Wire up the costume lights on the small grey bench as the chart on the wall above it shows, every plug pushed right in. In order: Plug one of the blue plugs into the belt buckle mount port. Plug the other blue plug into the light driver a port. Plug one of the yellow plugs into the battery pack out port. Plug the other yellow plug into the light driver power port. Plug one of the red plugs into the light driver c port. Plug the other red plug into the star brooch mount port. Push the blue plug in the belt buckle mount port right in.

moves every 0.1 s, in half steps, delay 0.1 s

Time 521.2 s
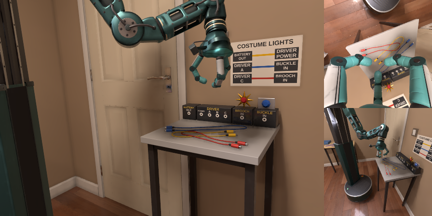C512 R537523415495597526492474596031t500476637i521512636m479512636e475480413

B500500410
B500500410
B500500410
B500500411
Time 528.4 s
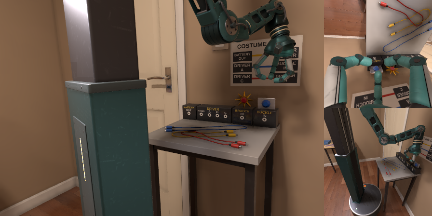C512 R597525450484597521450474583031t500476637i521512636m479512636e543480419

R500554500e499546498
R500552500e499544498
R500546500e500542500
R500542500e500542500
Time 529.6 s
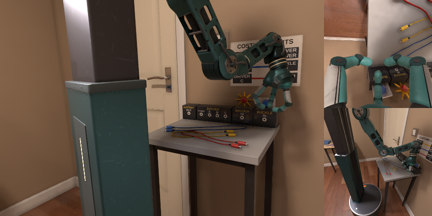C512 R597551450484597521450474583031t500476637i521512636m479512636e543507419

hold
hold
hold
R482502509505494504500
R459504519514486509500
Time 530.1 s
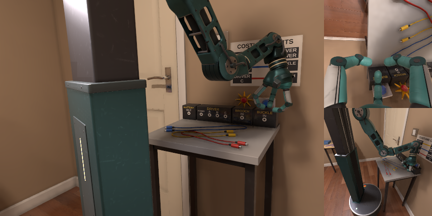C512 R597551450484597521450474583031t500476637i521512636m479512636e543508419

R433506528530480523500
R417506536544476534500
R407504540545472536500
R403504541537470532500
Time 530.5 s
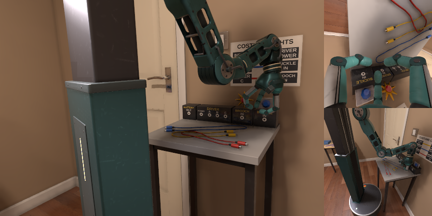C512 R584552456467588536446452569031t500476637i521512636m479512636e539511415

R400502544527468525500
R398502545516468518500
R397506546507466510500
R397510546502466503500
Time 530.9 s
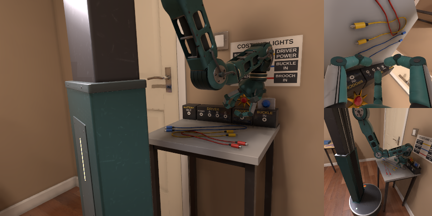C512 R563552465444572542444430545031t500476637i521512636m479512636e532514413

R397512546496466488500
R397516543489466473500
R400518544483468455500
R402520542482468446500
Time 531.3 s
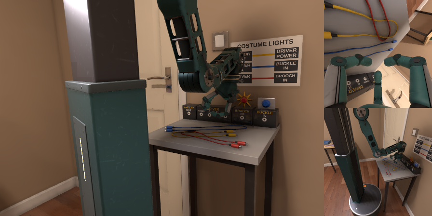C512 R541555475441577524429436531031t500476637i521512636m479512636e523516416

R402522542491468462500
R400524544499468486500
R406526541500470500500
R415524540501472504500
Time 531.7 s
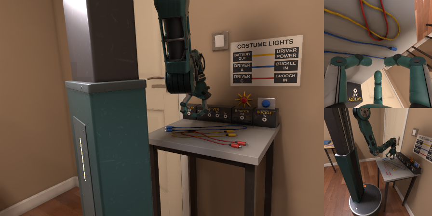C512 R521560483461592506410461516031t500476637i521512636m479512636e512517420

R435518530502478506500
R455512520502486506500
R477506510
R492502503501498502500
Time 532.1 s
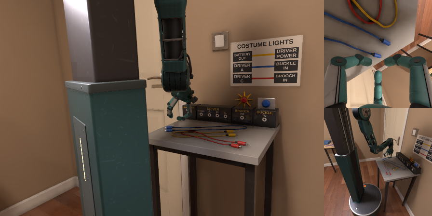C512 R507564489458591500409458501031t500476637i521512636m479512636e509515425

hold
hold
Rt500504505
Rt500507508
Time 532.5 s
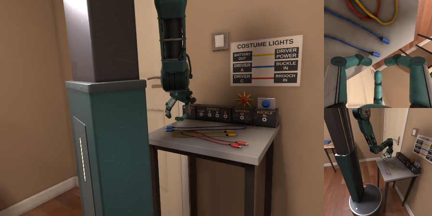C512 R506564490458591500409458500031t500476637i521512636m479512636e508515425

Rt500512503
Rt500521490
Rt500521488
Rt500520487
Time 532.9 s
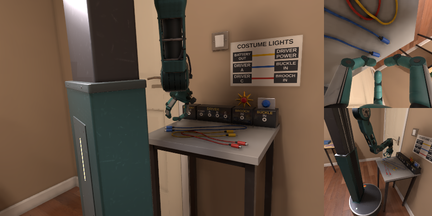C512 R506564490457591500409457500022t500490640i521512636m479512636e508515425

Rt500518485
Rt500517483
Rt500515484
Rt500513486
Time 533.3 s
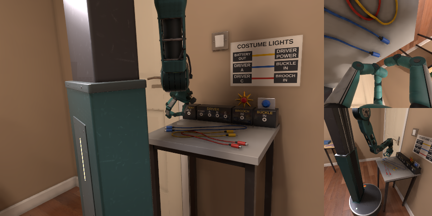C512 R506564490457591500409457500026t500516620i521512636m479512636e508515425

hold
hold
R502518499
R504538499500502500500t500501500
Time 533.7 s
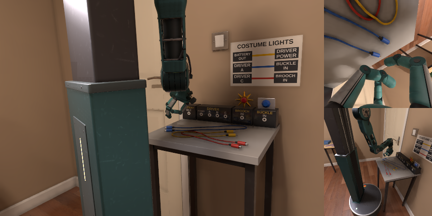C512 R506564490457591500409457500035t500529606i521512636m479512636e508515425

R506550498499504498500
R506552498
R504542499
R502528499
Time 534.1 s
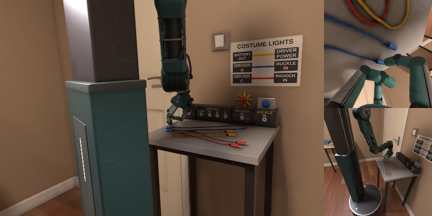C512 R507573490458591500409458502035t500530606i521512636m479512636e509515424

R500512500
hold
hold
Ri493496502m507496502
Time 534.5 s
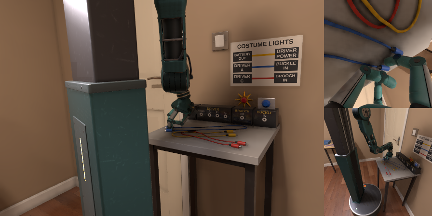C512 R507577489458591500409458502035t500530606i521512636m479512636e509515424

hold
Ri489494494m507496502
Ri488493491m507496502
Ri491495492m512493490
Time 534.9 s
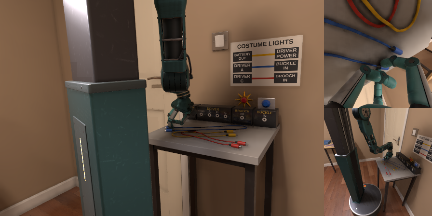C512 R507576490458591501409458502024t500530606i512507635m485509638e509515424

Rm512493489
Rt500499499
Rt500499498m512493491
hold
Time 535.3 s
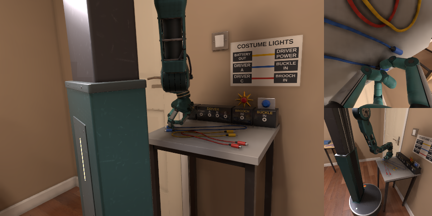C512 R507577490458591501409458502023t500529605i512507633m485509637e509515424

hold
R503482498500502500500
R511462494500508500500
R542454486500528500500t500500501
R572460473500550500500
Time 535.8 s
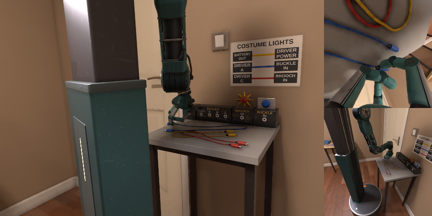C512 R508572489458591503409458506023t500529604i512507633m485508637e509516423

R593472464500564500500
R601484464498570501500
R604492461498572501500
R602492462500574500500
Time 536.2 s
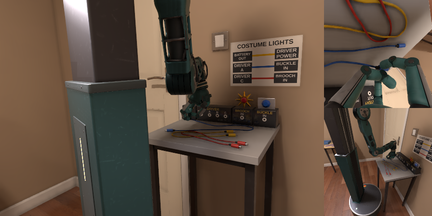C512 R528566482464591522422458546023t500529605i512507633m485508637e513517417

R603494464502574503500
R602496465506574505500
R602496465509574506500
R602498465508574504500
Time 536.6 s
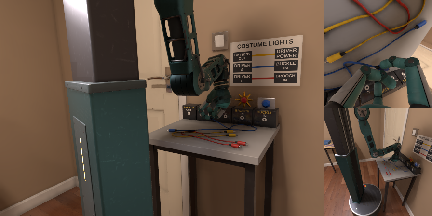C512 R550565475478589541458454578023t500529605i512507633m485508637e518518413

R602500465506574501500
R601502468503574500500
R601502468502576499500
R603502470499576498500
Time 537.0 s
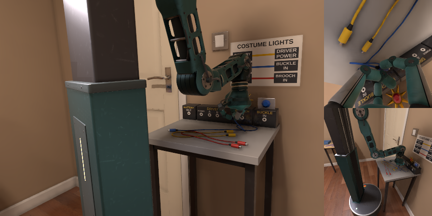C512 R572565468502586550504450586023t500529605i512507633m485508637e523517411

R601506474497572500500
R595510480496568501500
R574520499491548504500
R552528516488524507500
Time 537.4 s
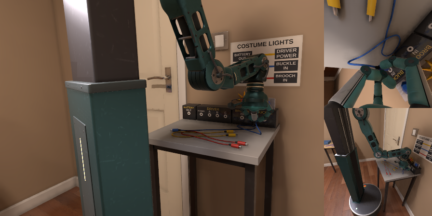C512 R593567463525588541546452574023t500529605i512507633m485508637e532515413

R529524521489508506500
R513512518
hold
R501498502500500500500
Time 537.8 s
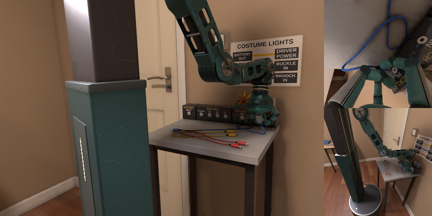C512 R599571466524591534553458574023t500529605i512507633m485508637e540509420

hold
R500500500
R500500503
R504496509500504500500
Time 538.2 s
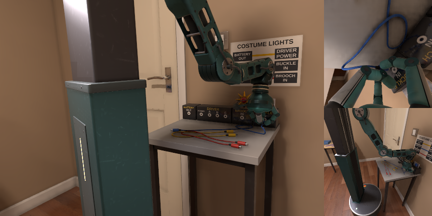C512 R599571466524591534553458574023t500529605i512507633m485508637e541509421

R509494516500508500500
R509494516
R506498511
R506500508
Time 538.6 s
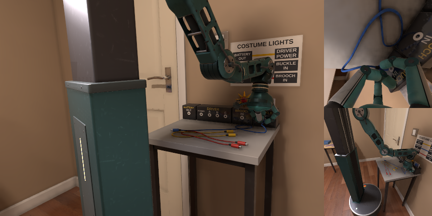C512 R600570469525591533555458572023t500529605i512507633m485508637e542507423

R505500506
R505498506
R507498510
R510498513
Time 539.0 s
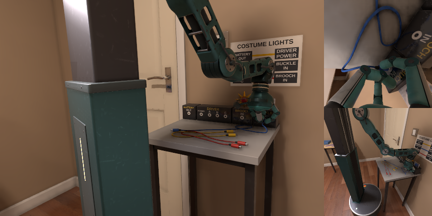C512 R601570470525591533555458572023t500529605i512507633m486508637e544506424

R511498514
R513496518
R513496520
R514496522
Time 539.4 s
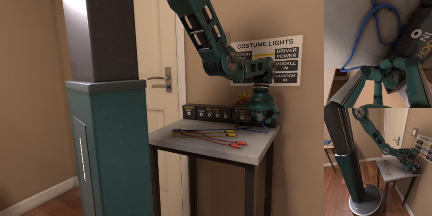C512 R602570471525591533556459572023t500529605i513507634m487508636e545505425

R514496522
hold
R511496514
R506498508t500501501
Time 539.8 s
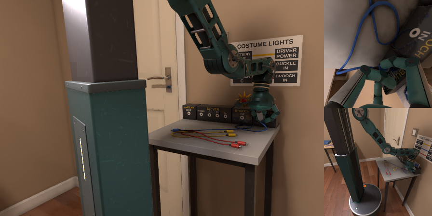C512 R602570472525591533556459572021t500529605i513507634m489506633e547503426

R501500502
R499500498
R498500497t500499498
hold
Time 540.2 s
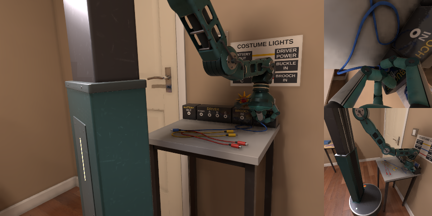C512 R602571472525591534555458572022t500530606i513508634m489506634e545505425

hold
hold
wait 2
R499498498
hold
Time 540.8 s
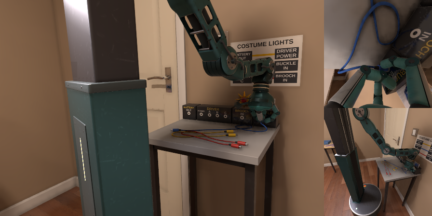C512 R602571472525591534555458572021t500529604i513508634m489506634e545505425

hold
R499500498
hold
R501500502510498493500
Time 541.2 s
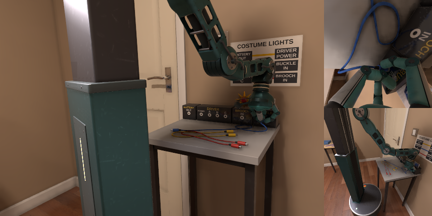C512 R602570472525591533555458572021t500529604i513508634m489506634e545505425

R506502505525490481500
R512500509529488478500
R512496513518494487500
R515494519
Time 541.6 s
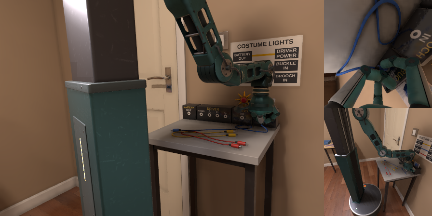C512 R603571472532582547546443568021t500529604i513508634m489506634e540510419

R518492524
R518490524
R515494519t500501502
hold
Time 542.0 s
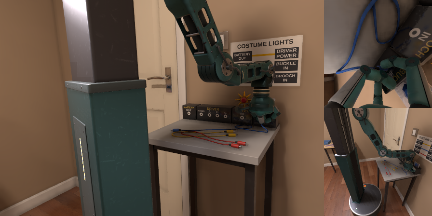C512 R604571473532582547546443568021t500529604i513508634m489506633e540509420

R511492517t500500499
hold
R514492515
hold
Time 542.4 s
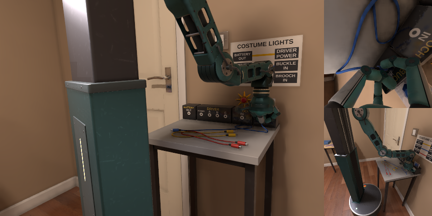C512 R604571473532582547546443568021t500529604i513508634m489506633e540509420

R512492516
hold
R512494516
R508494511
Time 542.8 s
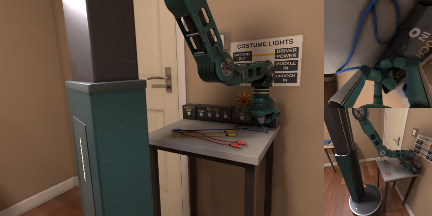C512 R604571473532582548546443568021t500529604i513508634m489506633e540509420

R502496503
R499498498
R498498497
R498498497
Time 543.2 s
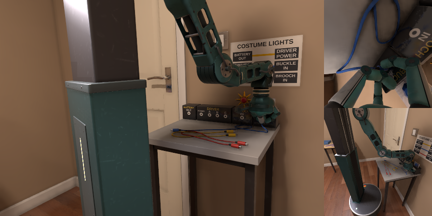C512 R604571473533581548546442567021t500529604i513508634m489506634e539510419

hold
hold
Rt500468529i498499502m499501503
Rt500437536i503502503m493504503
R500498500t500437527i508505502m488507502
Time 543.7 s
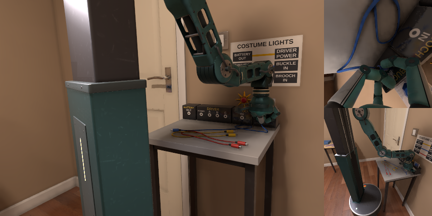C512 R603571473533582548546442567018t500523612i514508635m489506635e539510419

R500502500i508504499
R500504500t500476505i505503499m496503499
R496500495t500485504i501501499
R493484490t500488505m499500501
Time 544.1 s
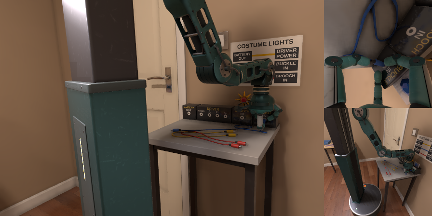C512 R603569473533581548546441567035t500470635i521512637m480512636e539510419

R486468485500498500500t500493505
R472452473502494499500t500499503
R453448468502484499500t500504502
R429464479504460499500t500511498
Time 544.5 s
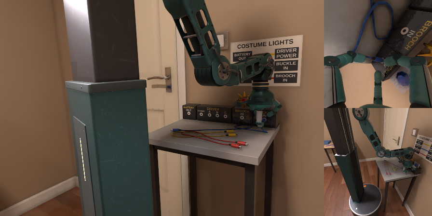C512 R601563470532581549544441568042t500461640i521512636m479512637e536512416

R406486496504436499500t500513497
R392498507504424499500t500510497
R390500511503422500500
R394500513500422500500t500502499
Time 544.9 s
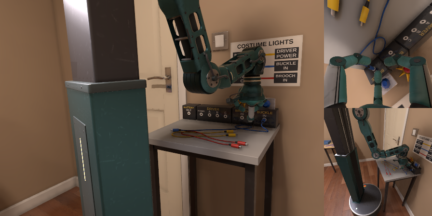C512 R582558468512579560515439578033t500474637i521512636m479512637e526517410

R394502513497420500500
R392506514496420498500
R394508516496422498500
R391510515492422496500
